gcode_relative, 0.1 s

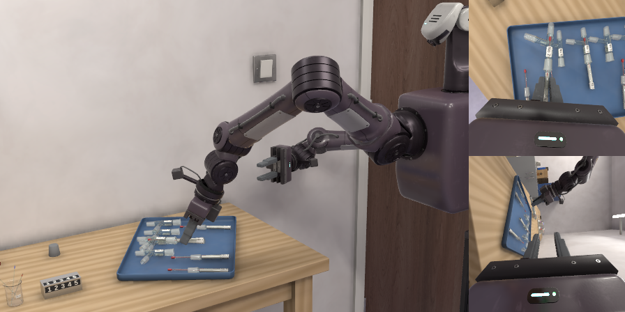R 495 293 149, -34 94 0, 0 0 100, 30. L 327 621 74, 31 34 -89, 75 -67 1, 10. Camera -916 1177 633, 84 -47 -25, -50 -87 -3

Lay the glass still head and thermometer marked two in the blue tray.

T2 G91 G1 X-2.1 Y3.9 Z-5.2 A0.0 B0.4 C3.2 S0.3
